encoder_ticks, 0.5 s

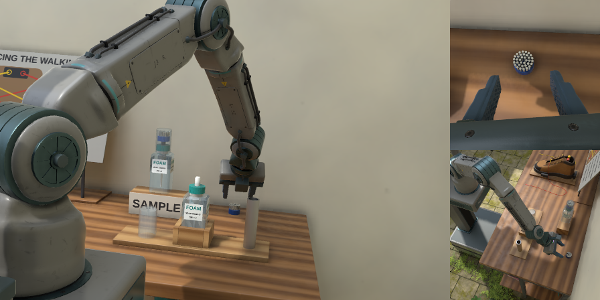R joints 26 53 5 86 75 19 77, 744 -205 69, 66 11 -75, 17 -99 0, 56. Torso joints 506. Base. Camera -476 -312 396, 98 12 -17, 14 -99 8
2346,2651,2100,3027,2905,2266,2926,56,506,0,0,2048

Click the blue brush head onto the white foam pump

2315,2733,2089,2934,2896,2259,2955,46,506,0,0,2048
